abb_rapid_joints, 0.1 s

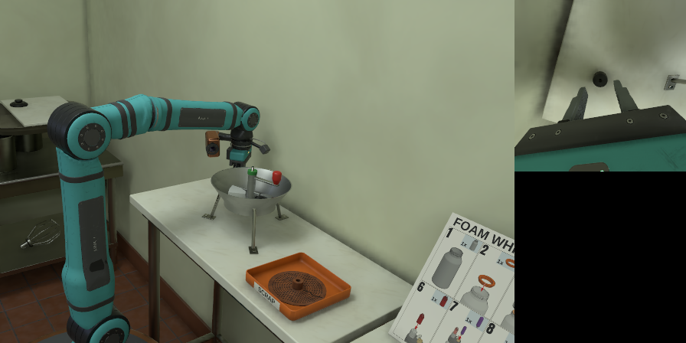R joints -28 -7 106 0 80 -122, 527 243 64, 0 0 -100, -50 -86 0, 48. Camera 67 -1234 725, 31 88 -37, 95 -30 7
MoveAbsJ [-27.6,-6.7,106.3,-0.2,80.3,-122.0], vmax, fine, tool0;
g_MoveTo 48.4;

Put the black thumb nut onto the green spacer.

MoveAbsJ [-27.6,-6.6,108.3,0.0,78.1,-122.2], vmax, fine, tool0;
